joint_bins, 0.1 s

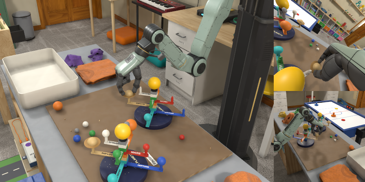R joints -28 17 119 -9 -100 10, 568 244 898, 0 0 -100, 97 23 0, 19, tips 20 30 149, 20 81 150, 8 54 76, -13 52 68. Torso joints 570. Base. Camera 691 1274 1543, -13 -84 -53, -99 16 0

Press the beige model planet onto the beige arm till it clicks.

128 128 127 128 129 128 7 129 134 126 129 122 126 128 128 128 128 128 128 128 128 128 128
